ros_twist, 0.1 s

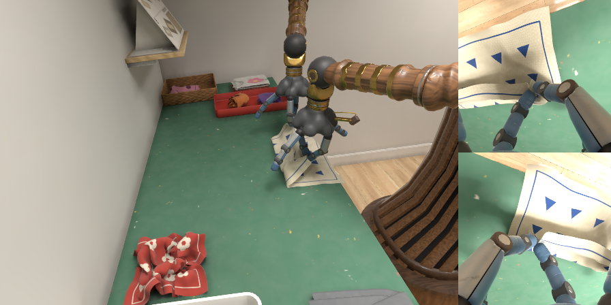R 606 -126 95, 6 12 -99, 42 90 13, 0, tips 0 -9 178, 140 0 161, 0 11 178, -141 0 161. L 611 117 95, 6 -12 -99, -45 88 -14, 0, tips 0 10 179, 153 0 151, 2 -9 175, -140 0 160. Base. Camera 869 934 644, 0 -85 -52, -99 7 -10

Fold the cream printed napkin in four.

right_twist: {linear: {x: -0.056, y: 0.002, z: -0.033}, angular: {x: -0.13, y: 0.08, z: 0.00}}
right_gripper: {position: 0.000}
right_thumb: {thumb_x: 0.000, thumb_y: 0.000, thumb_z: 0.000}
right_index: {index_x: 0.000, index_y: 0.000, index_z: 0.000}
right_middle: {middle_x: 0.000, middle_y: 0.000, middle_z: 0.000}
right_ring: {ring_x: 0.000, ring_y: 0.000, ring_z: 0.000}
left_twist: {linear: {x: -0.059, y: -0.008, z: -0.031}, angular: {x: 0.10, y: 0.08, z: -0.01}}
left_gripper: {position: 0.000}
left_thumb: {thumb_x: 0.000, thumb_y: 0.000, thumb_z: 0.000}
left_index: {index_x: 0.000, index_y: 0.000, index_z: 0.000}
left_middle: {middle_x: 0.000, middle_y: 0.000, middle_z: 0.000}
left_ring: {ring_x: 0.000, ring_y: 0.000, ring_z: 0.000}
cmd_vel: {linear: {x: 0.000, y: 0.000}, angular: {z: 0.00}}
